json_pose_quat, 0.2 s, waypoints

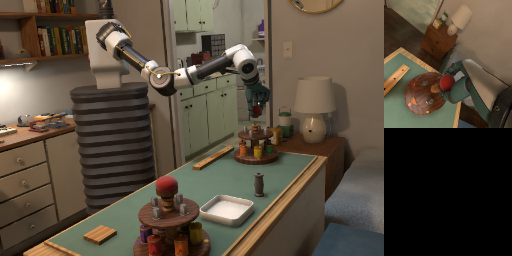R 554 -420 200, 0 0 -100, 68 73 0, 41, tips 16 18 124, 25 74 125, 7 75 125, -10 42 56, -22 42 51. Base. Camera 115 -1718 479, 14 96 -24, 99 -16 -7
{"arm": {"position": [0.554, -0.420, 0.200], "rotation": [0.000, 0.366, 0.931, 0.002], "gripper": 0.041, "thumb": [0.016, 0.018, 0.124], "index": [0.025, 0.074, 0.125], "middle": [0.007, 0.075, 0.125], "ring": [-0.010, 0.042, 0.056], "little": [-0.022, 0.042, 0.051]}, "base": [0.000, 0.000, 0.000]}

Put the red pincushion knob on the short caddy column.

{"arm": {"position": [0.552, -0.421, 0.195], "gripper": 0.027, "thumb": [0.019, 0.048, 0.116], "index": [0.022, 0.059, 0.122], "middle": [0.006, 0.060, 0.121], "ring": [-0.010, 0.043, 0.056]}}
